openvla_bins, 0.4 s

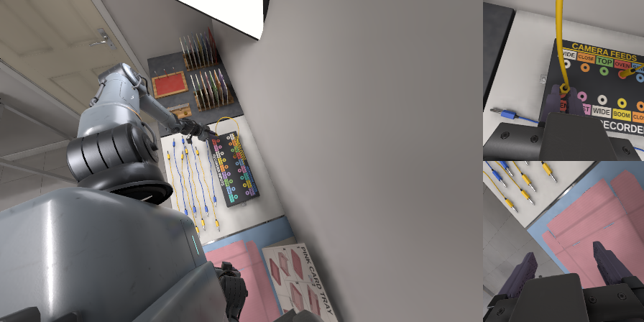R -85 434 651, -27 31 91, 95 26 20, 94. L -166 -154 1008, 59 11 80, 32 88 -35, 15. Head 64 68. Camera 994, 0 -37 -93

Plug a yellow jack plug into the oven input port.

128 128 128 128 128 128 255 128 129 130 126 128 128 0 128 128
